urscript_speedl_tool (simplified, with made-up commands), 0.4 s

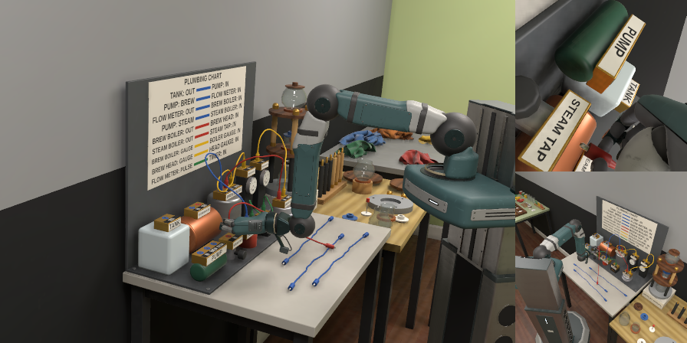R -52 661 1739, -62 17 77, -79 -9 -61, 0, tips 17 36 105, 18 58 108, 6 45 63. Base. Camera 777, 2 27 96, 100 -6 0

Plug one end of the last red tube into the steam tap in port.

speedl(in_tool([-0.055, 0.058, -0.026, -0.08, 0.01, -0.01]), a=5)
rq_move(255)
set_thumb([0.000, 0.000, 0.000])
set_index([0.000, 0.000, 0.000])
set_middle([0.000, 0.000, 0.000])
set_base([0.000, 0.000, 0.000])
